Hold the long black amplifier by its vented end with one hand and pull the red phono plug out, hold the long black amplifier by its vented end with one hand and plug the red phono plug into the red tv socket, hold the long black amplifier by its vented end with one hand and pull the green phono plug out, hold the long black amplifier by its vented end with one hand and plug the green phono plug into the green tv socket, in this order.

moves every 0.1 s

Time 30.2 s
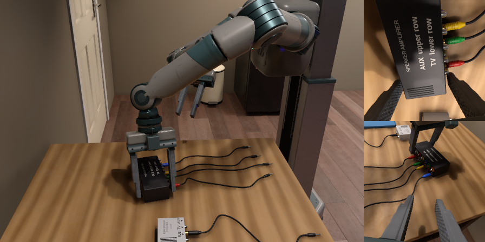C528 R502632512473565429407500536040e498622635 L481656439508595471596500527085e548544463

L501496502500500500507
L501492503501500500500
L501486504
L500479504
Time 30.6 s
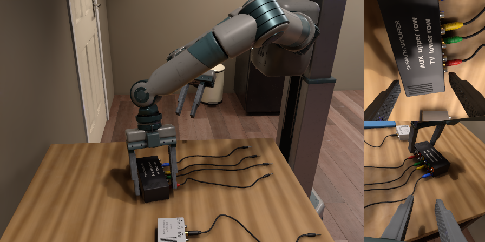C528 R502632512473565429407500536040e498622635 L481653439508596472596500527092e548543463

L500472505
L499465506
L499459508
L499455508
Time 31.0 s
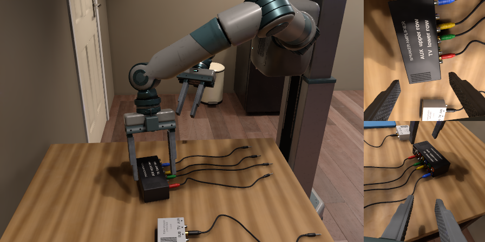C528 R502632512473565429407500536040e498622635 L481641441508596471596500527092e551538464

L500456508500499500500
L500463506
L500474505
L500486503500500500500
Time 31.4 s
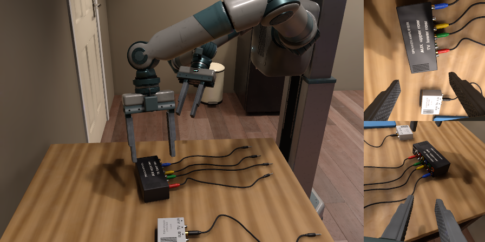C528 R502632512473565429407500536040e498622635 L480629443508596472596500527092e554531465

hold
hold
hold
hold
